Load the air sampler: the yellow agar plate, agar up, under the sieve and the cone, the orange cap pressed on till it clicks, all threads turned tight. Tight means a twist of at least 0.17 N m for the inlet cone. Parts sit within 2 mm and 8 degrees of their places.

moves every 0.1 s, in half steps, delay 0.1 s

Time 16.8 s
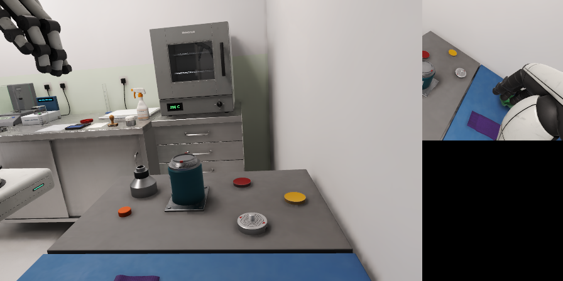C515 R415496374499600499598500483136t521485675i530648677m506649678r482650673l460647646e306445444

hold
B504503500
B515509500
R503500501 B529517500
B539524500
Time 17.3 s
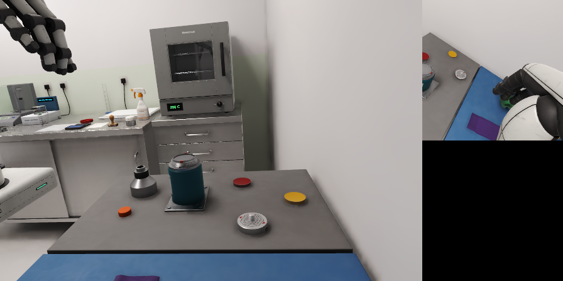C515 R419496376500600500598500483136t521484675i530648677m506649678r482650673l460647646e309445445

B543526500
B542525500
B532519500
B519512500
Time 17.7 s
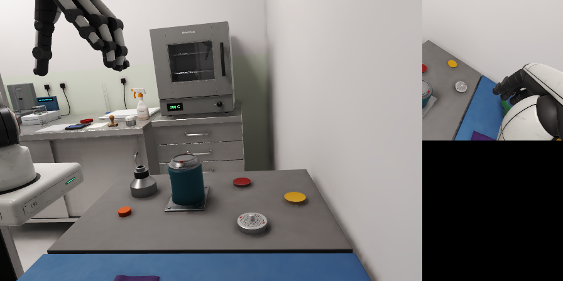C515 R440496384499600499598501483136t521484675i530648677m506649678r482650673l460647646e329445452

hold
hold
hold
hold
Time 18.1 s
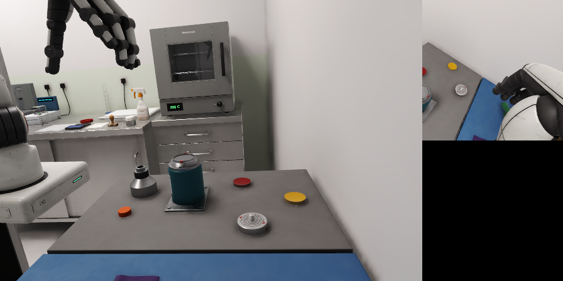C515 R442496385499600499598500483136t521484675i530648677m506649678r482650673l460647646e334445455

hold
hold
hold
R516512505500504500500t500502501i500498501m500498500r500498500l500499501
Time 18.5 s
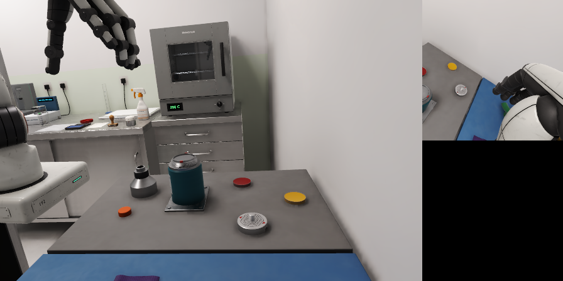C515 R443496385499600499598500483136t521484675i530648677m506649678r482650673l460647646e334445454

R537526511500510500500t500507501i500493501m500492500r500492500l500495503
R560546519500516500500t500511501i500488501m500488500r500488500l500492504
R579558523500522500500t500514501i500492500m500488500r500488500
R589566529500526500500t500512500i500495498m500488500r500488500l501493503
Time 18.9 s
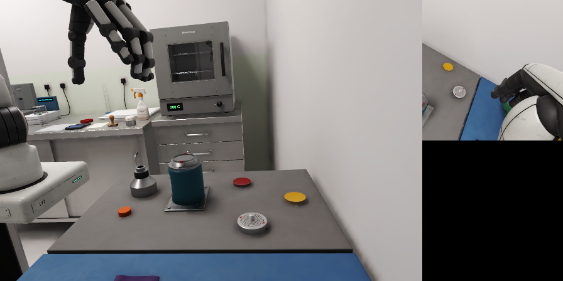C515 R452503388499600500597501474122t521494677i530636680m506639678r482639673l460640649e336445452

R594570531499526498500t500512500i500493499m500488500r500488500
R594568531499526496500t500511500i500490500m500488500r500488500l500495502
R595568529499526496500t500512500i500489500m500488500r500488500l500493503
R595570529499526496500t500510500i500489500m500488500r500488500l500488503
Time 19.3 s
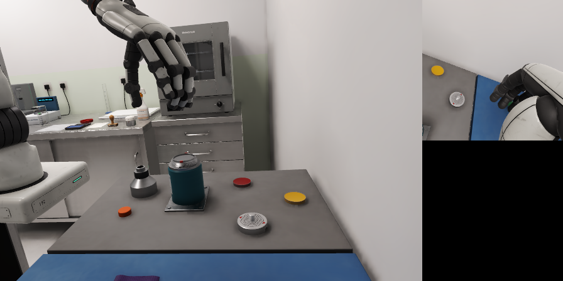C515 R473518394498600500589502455093t522510677i530626678m506623678r482623673l461634652e346445446

R598572530499526498500t500509500i500490500m500489500r500490500l500485502
R596570531499526496500t500502500i500490500m500495500r500495500l500487501
R595568529499526496500t500502500i500495500m500497500r500498500l500495500
R595570529499526496500t500502500i500496500r500499500l500497500
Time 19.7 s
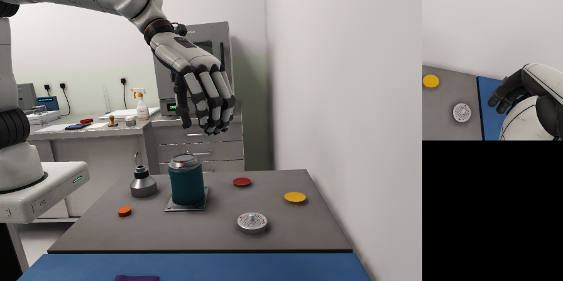C515 R494534400499600501579501439072t522519677i530613678m506612678r482612673l461616655e365448442

R595570529499526498500t500503500
R593568529499526498500i500497500m500499500
R593568529497526497500t500507499i500496499m500498499
R593570529497526497500t500501500i500501500m500501500
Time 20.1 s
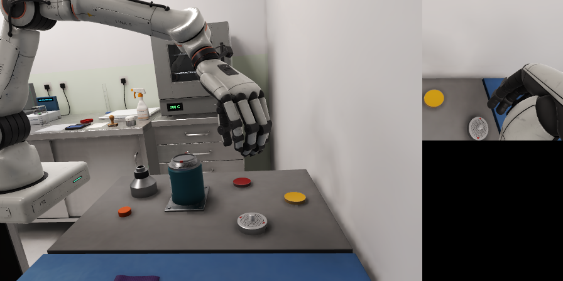C515 R515549406499600501565502424067t522522677i530610678m506610678r482612673l461614655e387458441

R588566527499524496500i500502500m500501500
R581560525499524498500
R572552521499520498500
R562544518499516496500
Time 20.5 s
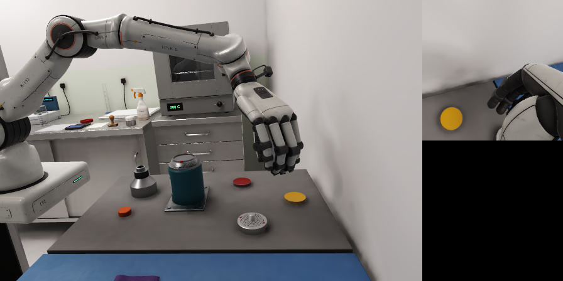C515 R534563412499600500550501413067t521523677i530611678m506611678r482612673l461614655e410478444

R546536513499512498500
R528522510501508497500
R511508503
hold
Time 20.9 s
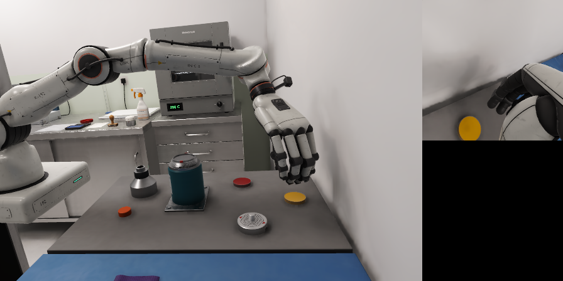C515 R543570415499600500543501410067t521523677i530611678m506611678r482612673l461614655e421496446

hold
hold
hold
hold
R495496497
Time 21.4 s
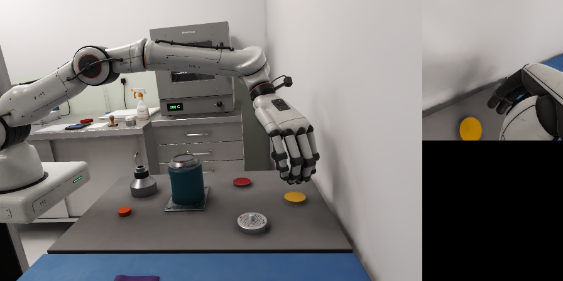C515 R544570415500600500543500410067t521523677i530611678m506611678r482612673l461614655e421497446

hold
hold
hold
R502516499
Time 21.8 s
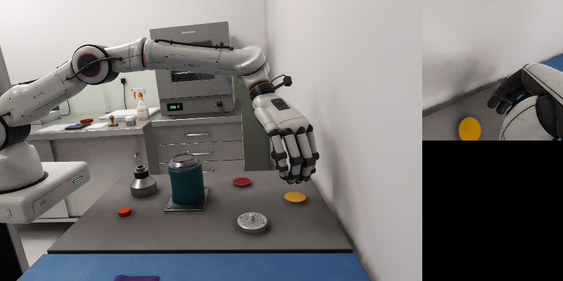C515 R543570414500600500543500410067t521523677i530611678m506611678r482612673l461614655e421496446

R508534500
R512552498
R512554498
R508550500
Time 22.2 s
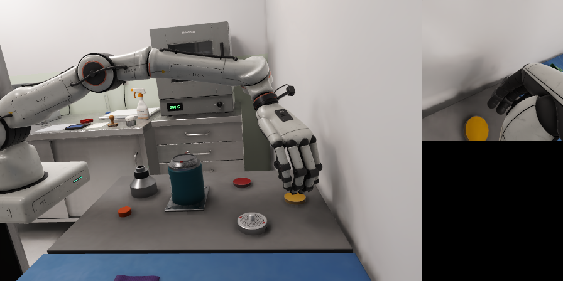C515 R546578414500600500543501410067t521523677i530611678m506611678r482612673l461614655e423501446

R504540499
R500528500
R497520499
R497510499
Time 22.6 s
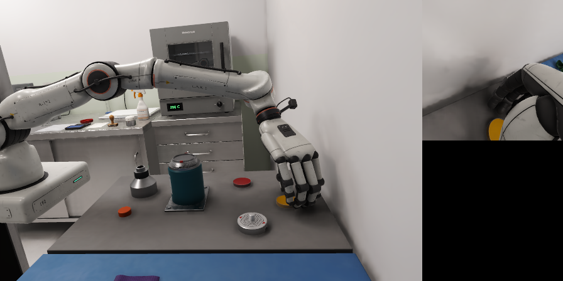C515 R547587414500600500543500410067t521523677i530611678m506611678r482612673l461614655e425507446

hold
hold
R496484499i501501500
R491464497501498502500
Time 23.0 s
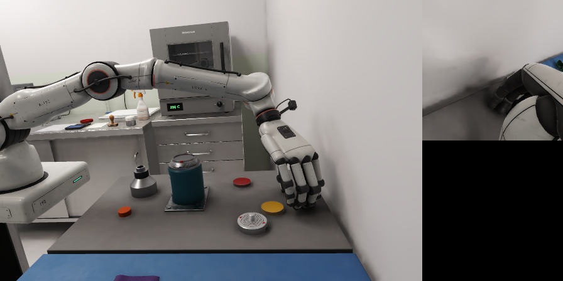C515 R547587414500600500543500410066t521523677i529610678m506611678r482612673l461614655e425507446

R479450488498488501500
R465452482500480500500
R455456476500474500500
R445458471500466500500
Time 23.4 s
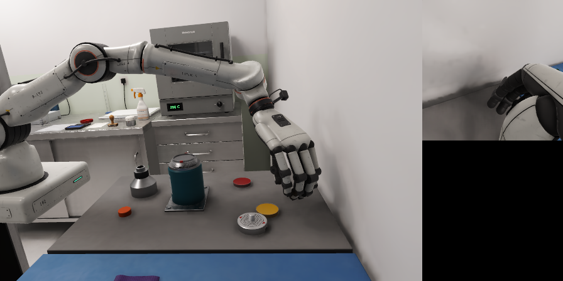C515 R542578412500600500552500415067t521522677i530611678m506611678r482612673l461614655e420495444

R445464471502466499500
R455472478502476499500
R470484484500484500500
R487492493
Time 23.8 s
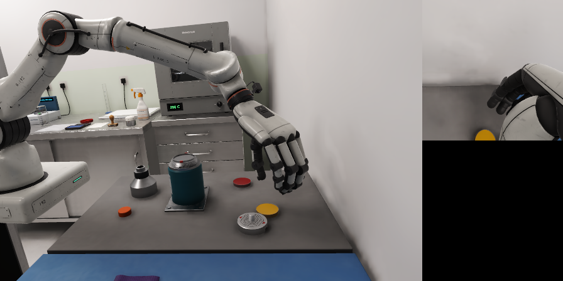C515 R532571407500600500570499428067t521522677i530611678m506611678r482612673l461614655e408476440

hold
hold
hold
R493506498500490500500
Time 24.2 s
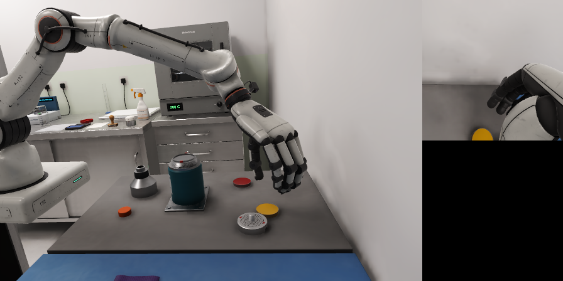C515 R531571406500600500571500430067t521522677i530611678m506611678r482612673l461614655e406474440

R489516493500478500500
R484528488500466500500
R481534487502458499500
R479536488502460499500
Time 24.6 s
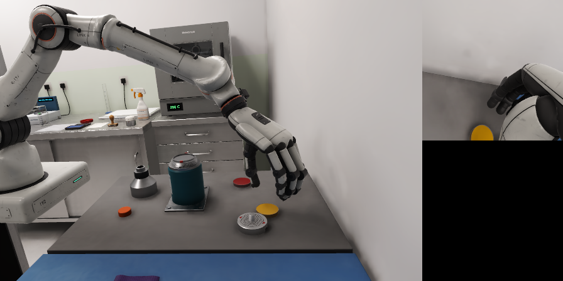C515 R529576405499600499583500445067t521522677i530611678m506611678r482612673l461614655e404473437

R484534488502466499500
R489528491502478499500
R491526492502486499500
R495526497
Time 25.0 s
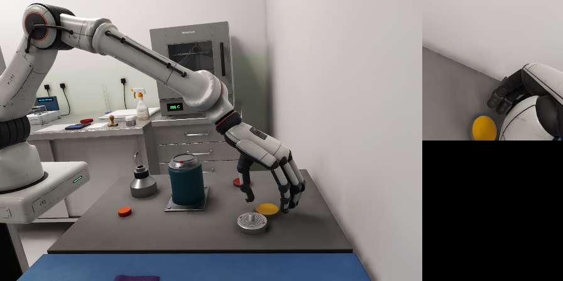C515 R526583403499600500594501465067t521522677i530611678m506611678r482612673l461614655e403473433

R497524499
R496516501499500498500
R498506501
hold
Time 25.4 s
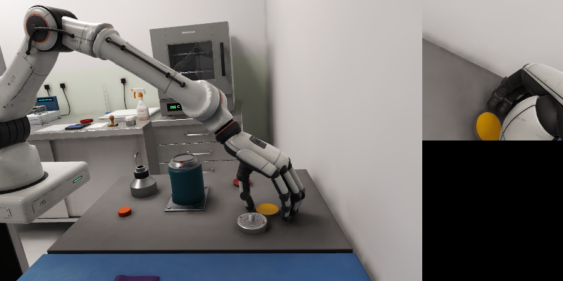C515 R526587403500600500594500466066t521523677i530611678m506611678r482612673l461614655e404474432

hold
hold
R496500499t500506500i499495500m500495500r500494500l500495500
Rt500511500i499489500m500489500r500489500l500489500
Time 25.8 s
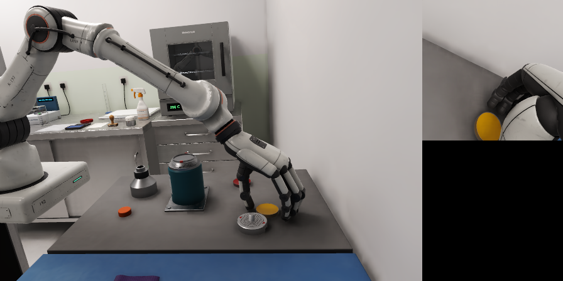C515 R526587403500600500594500466067t521522677i530611678m506611678r482611673l461614655e404474432

Rt500512500i500488500m500488500r500488500l500488500
R498500501t500502500i501500500m500501500r500496500l500495500
R500500500500500500500t500505499i500500499m500501500r500497500l500497500
hold
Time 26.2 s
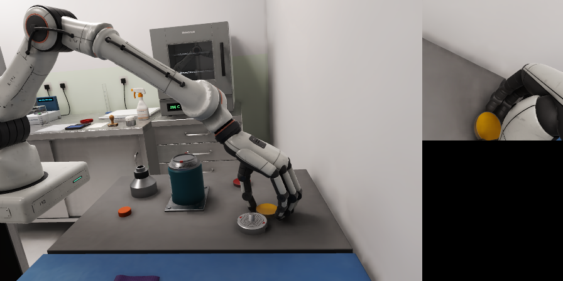C515 R526587403500600500594500466052t521529677i530603678m506603678r482600673l461602655e404474432

Rt500505499i500497500m500498500
Rr500499500
Rm500498500
R496498501r500499500l500499500
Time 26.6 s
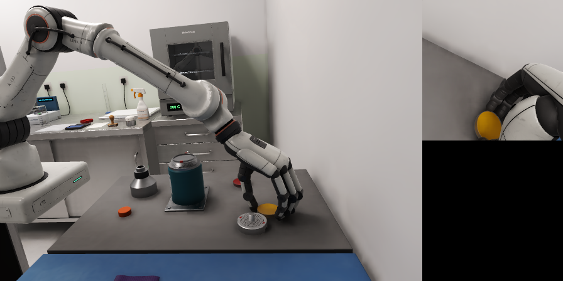C515 R526587403500600500594500466049t521532676i530602678m506603678r482598673l461601655e404474432

Rt500504500
hold
hold
Rt500505499i499496499m500497499r500499500l501499500
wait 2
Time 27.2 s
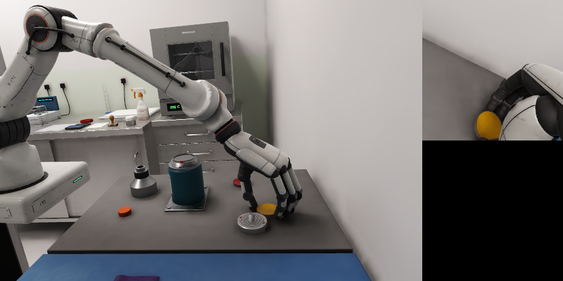C515 R525587403500600500594500466048t521532677i530602678m506602678r482597673l461600655e404474432

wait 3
R496474501
R491448505
R469420516500494500500
R445410526500490500500
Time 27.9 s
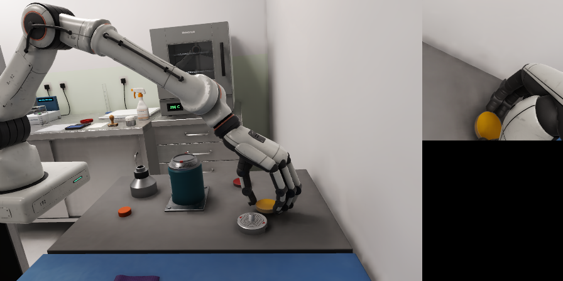C515 R525582403500600500594500466048t521532677i529601678m506602678r482596673l461599655e402471433

R430404532500488500500
R422404537501486502500
R414414540501484502500
R408426541501484502500
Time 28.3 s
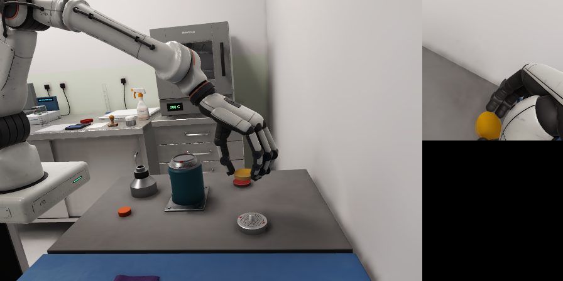C515 R511562410501600499597499474048t521532677i529601678m506602678r482596673l461599655e385457437

R397442547503484503500
R392462551503486503500
R396484549501488504500
R406498546501488504500
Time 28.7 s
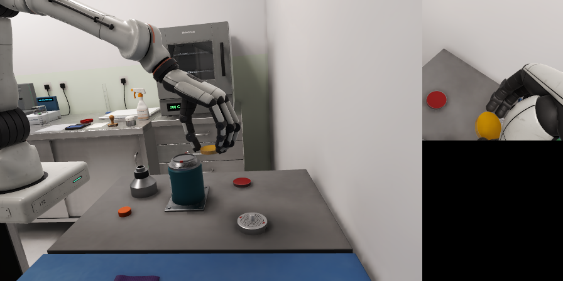C515 R491550420502600499599498485048t521532677i529601678m506602678r482596673l461599655e363448443

R432512532501490504500
R459522517
R483518507
hold
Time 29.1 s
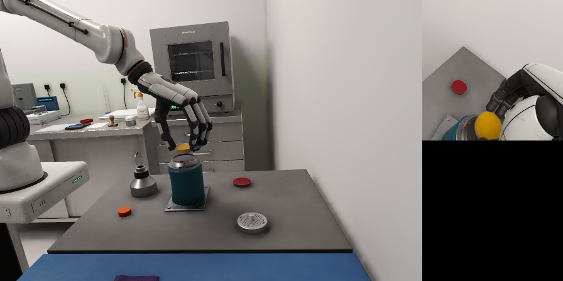C515 R476552427501600499600499491048t521532677i529601678m506602678r482596673l461599655e350445446

hold
hold
R495504497
R493510498503500501500
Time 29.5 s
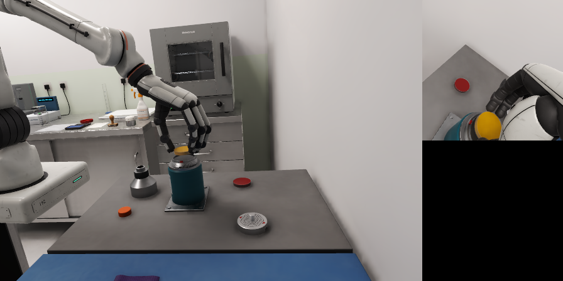C515 R475552427500600500600500491048t521532677i529601678m506602678r482596673l461599655e350445446

R494512500
R497512499
R497512499
R497510499
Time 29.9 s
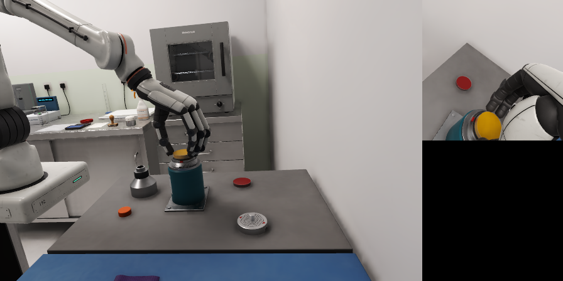C515 R475555427499600501600501491048t521532677i529601678m506602678r482596673l461599655e351445446

R498506501
hold
hold
hold
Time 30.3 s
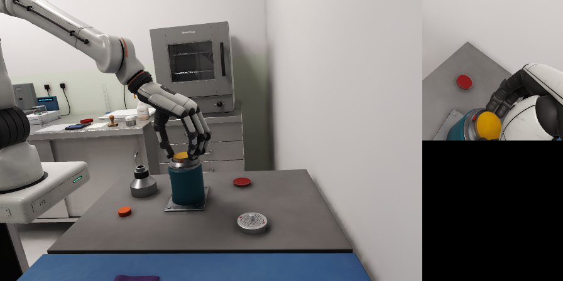C515 R474557427499600501600501491048t521532677i529601678m506602678r482596673l461599655e352445446

Rt500503500i500499500m500499500
Rt500499500i500499500m500499500
R497498499500502500500i500501500m500501500r500501500l500501500
Rt500498500i500502500m500502500r500502500l500502500
R498498501500504500500t500498500i500503500m500503500r500503500l500503500
R500492500t500497500i500503500m500503500r500504500l500504500
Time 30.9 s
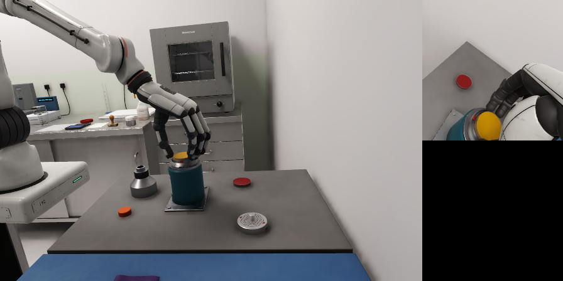C515 R474557427499600501600501490051t521530677i530603678m505603678r482597673l461600655e352445446

R501474497500504500500t500492500i500508500m500508500r500513500l500513500
R504458492500508500500t500487500i500513500m500513500r500519500l501515500
R515462483498520501500
R528476470498534501500l500507500
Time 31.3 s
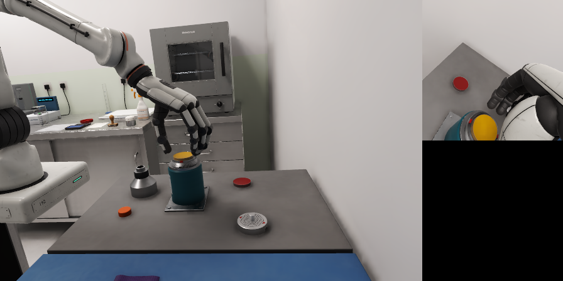C515 R475552427499600501599501486069t521521677i530612678m505612678r482611673l461613655e350445446

R537490463500542500500l499505500
R540496462500546500500
R542500460497548499500
R545506456496552499500
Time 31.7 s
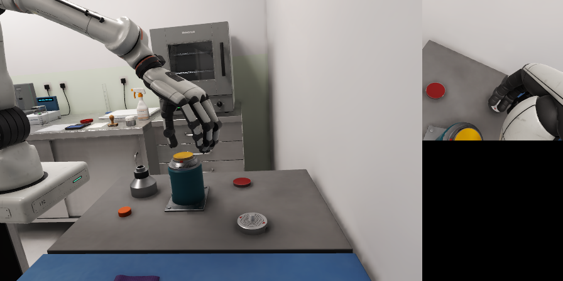C515 R482549420499600502591501458081t521515677i530617678m505618678r482618673l461621655e356446446

R550510453496558499500
R555522449497568499500
R557536447497576499500
R555548449496576501500
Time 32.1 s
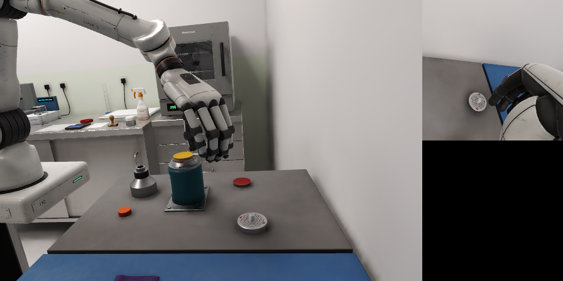C515 R493551409500600501564501423081t521515677i530617678m505618678r482618673l461622655e372451444

R549550455496568501500
R542552460496564501500
R540552462498562501500
R539548465498558501500
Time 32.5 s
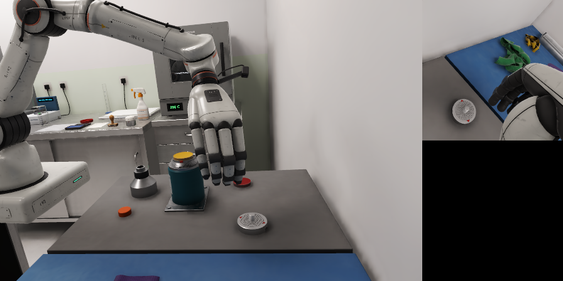C515 R504561399499600500515500401081t521515677i530617678m505618678r482618673l461622655e397465442

R532540469498548501500
R521532479498534501500
R510518486497520499500
R503508495499508498500
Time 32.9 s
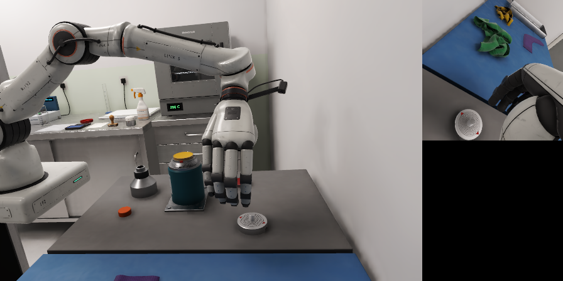C515 R511570392499600499478499402081t521515677i530617678m505618678r482618673l461622655e414484439

hold
R497498499500500500500
hold
hold
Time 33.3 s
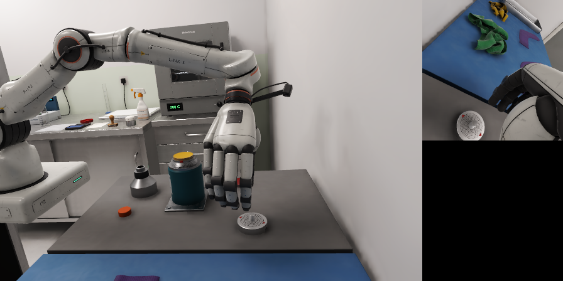C515 R512571392499600499474499403081t521515677i530617678m505618678r482618673l461622655e415487439

R500500500
R503514495
R507530489
R510544486
